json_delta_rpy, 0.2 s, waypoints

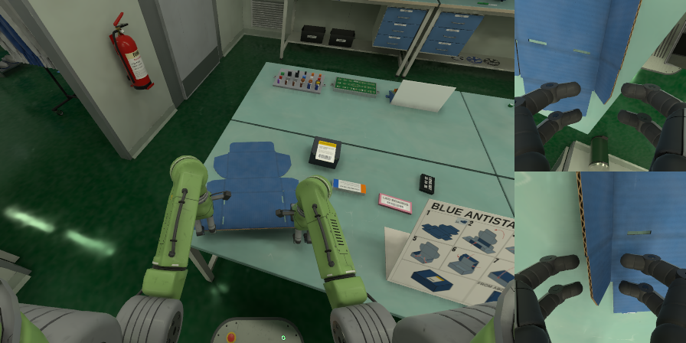R 438 -145 863, 4 1 -100, 100 3 4, 44, tips 18 -30 130, 18 30 130, -18 30 130, -18 -30 130. L 436 165 931, 1 0 -100, -98 -22 -1, 43, tips 18 30 131, 18 -29 131, -18 -30 131, -18 30 131. Base. Head 0 52. Camera 108 0 1605, 62 0 -79, 0 -100 0

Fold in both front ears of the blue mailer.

{"right": {"position": {"x": -0.4, "y": -8.9, "z": -0.2}, "rotation": {"roll": -0.5, "pitch": 1.5, "yaw": 0.5}, "thumb": {"thumb_x": 0.0, "thumb_y": -0.2, "thumb_z": 0.1}, "index": {"index_x": 0.0, "index_y": 0.3, "index_z": 0.1}, "middle": {"middle_x": 0.0, "middle_y": 0.3, "middle_z": 0.1}, "ring": {"ring_x": 0.0, "ring_y": -0.3, "ring_z": 0.1}}, "left": {"position": {"x": -11.5, "y": 7.6, "z": -5.7}, "rotation": {"roll": -0.1, "pitch": 0.6, "yaw": -8.1}, "thumb": {"thumb_x": 0.0, "thumb_y": 0.2, "thumb_z": -0.1}, "index": {"index_x": 0.0, "index_y": -0.3, "index_z": 0.1}, "middle": {"middle_x": 0.0, "middle_y": -0.2, "middle_z": 0.1}, "ring": {"ring_x": 0.0, "ring_y": 0.7, "ring_z": -0.3}}, "base": {"forward": -0.2, "left": 0.0, "turn_left": 0.0}, "head": {"pan": 0.1, "tilt": 0.0}}
